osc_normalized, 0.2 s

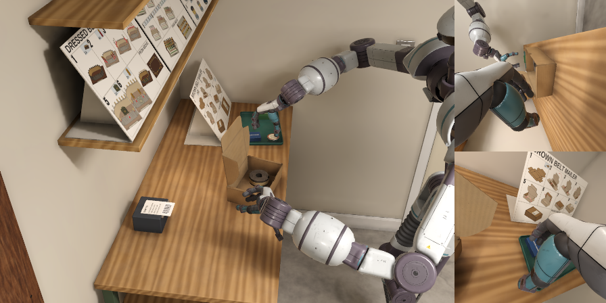R 631 -402 962, 0 0 -100, 79 -61 -1, 93, tips 19 3 153, 30 116 155, 6 116 155. L 715 114 967, 75 -43 -51, 47 88 -4, 40, tips 22 -28 153, 29 -88 154, 6 -88 154. Base. Camera 699 1495 2149, 5 -82 -57, -100 -5 0

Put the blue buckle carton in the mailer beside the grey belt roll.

[0.065, -0.120, -0.021, -0.001, -0.004, -0.216, -0.57, 0.000, 0.000, 0.000, 0.000, 0.000, 0.000, 0.000, 0.000, 0.000, 0.000, 0.000, 0.000, 0.000, 0.000, 0.000, 0.35, 0.000, 0.000, 0.000, 0.000, 0.000, 0.000, 0.000, 0.000, 0.000, 0.000, 0.000, 0.000]
